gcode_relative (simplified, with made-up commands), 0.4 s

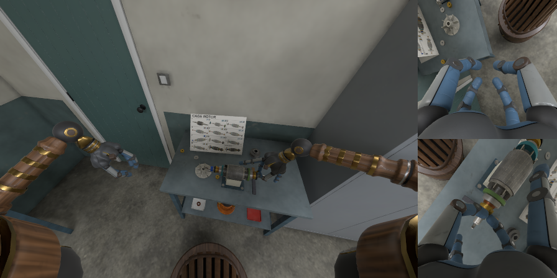R 541 -295 168, 9 41 -91, 97 -25 -2, 1, tips 0 -10 163, 126 0 173, 0 10 164, -122 0 174. L 493 399 286, 0 -43 -91, -96 -25 12, 43, tips 0 31 179, 31 0 179, 0 -31 179, -32 0 179. Base. Head 0 46. Camera 115 0 897, 69 0 -72, 0 -100 0

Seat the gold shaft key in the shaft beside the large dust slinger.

T1 G91 G1 X0.9 Y-37.9 Z-8.8 A1.1 B-0.9 C3.2 S0.1
T2 G91 G1 X0.2 Y-0.7 Z0.2 A0.0 B0.0 C0.0 S43.8
